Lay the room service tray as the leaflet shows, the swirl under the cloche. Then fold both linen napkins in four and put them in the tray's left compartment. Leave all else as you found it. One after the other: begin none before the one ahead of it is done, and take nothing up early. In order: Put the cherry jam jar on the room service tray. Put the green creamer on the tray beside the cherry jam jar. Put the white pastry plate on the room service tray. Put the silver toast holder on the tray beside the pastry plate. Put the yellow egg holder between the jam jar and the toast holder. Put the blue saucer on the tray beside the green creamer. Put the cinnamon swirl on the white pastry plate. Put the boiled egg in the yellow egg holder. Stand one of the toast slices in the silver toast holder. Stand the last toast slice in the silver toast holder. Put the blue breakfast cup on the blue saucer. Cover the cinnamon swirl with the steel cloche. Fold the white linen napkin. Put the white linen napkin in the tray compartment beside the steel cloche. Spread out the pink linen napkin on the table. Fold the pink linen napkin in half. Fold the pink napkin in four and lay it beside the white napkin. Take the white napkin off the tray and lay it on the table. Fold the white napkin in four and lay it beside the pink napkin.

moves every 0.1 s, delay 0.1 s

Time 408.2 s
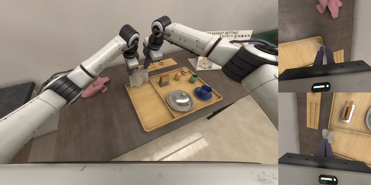C551 R510593379482594530537535414003e572535303 L484597369490594533463466586013e438557299 E500552

R499493504502500501500 L499493504502500501500
R499494504 L499493504
R499495503 L500495503501500501500
R499497502501500500500 L500498502
hold
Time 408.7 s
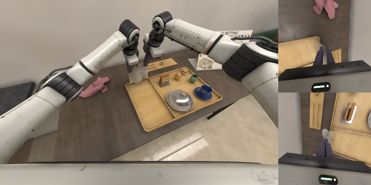C551 R509590381481593532536537414003e572534303 L483594371489593536463463585013e439556299 E500552

R501500500
hold
hold
hold
hold
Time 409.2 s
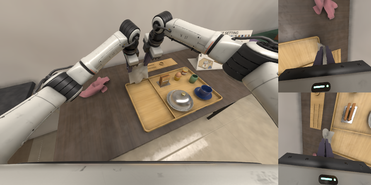C551 R510590381481593533536538415003e572534303 L483594371489593536463463585013e438556299 E500552

hold
R499504500 L500503500
R499508500 L500507500
R500511500 L500511500
R501513500499500500500 L500513499499500499500
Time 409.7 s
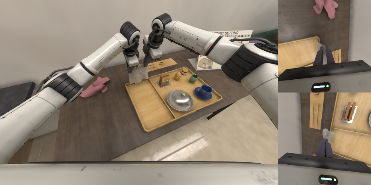C551 R509593381481593533536538415003e572535303 L483596371489593536463463585013e438557299 E500552

R502514498 L501514498
R501514496498500499500 L502515496498500499500
R503514494498500499500 L503515493498500499500
R503514492497500499500 L503514492498500499500
R504512491498500499500 L504512490498500499500
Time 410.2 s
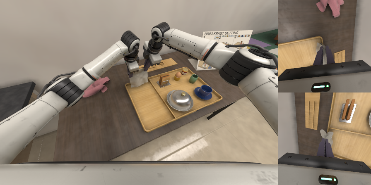C551 R511600378483594529537534413003e573539303 L484604369490594533462466586013e438561297 E500552

R504511490498500499500 L504512489497501499500
R505512489498500499500 L504511489
R505512489498500499500 L505512489498500499500
R504511489498500499500 L505512489498499499500
R505511489497500499500 L505511489498500499500
